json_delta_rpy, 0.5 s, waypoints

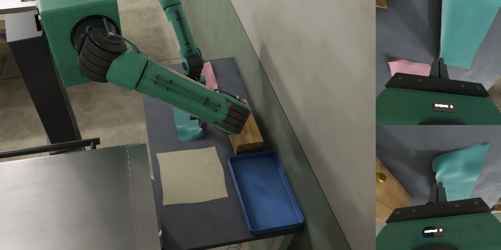R 454 -71 892, 4 24 -97, -98 18 0, 2. L 473 82 891, 0 1 -100, -98 19 0, 2. Base. Camera 25 -1081 2126, 23 62 -75, 94 -35 0

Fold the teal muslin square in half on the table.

{"right": {"position": {"x": 25.8, "y": -5.1, "z": -10.2}, "rotation": {"roll": -0.1, "pitch": -0.1, "yaw": 0.0}, "grip": 0.00}, "left": {"position": {"x": 25.8, "y": -5.0, "z": -9.0}, "rotation": {"roll": 0.1, "pitch": -0.7, "yaw": -0.1}, "grip": 0.00}}
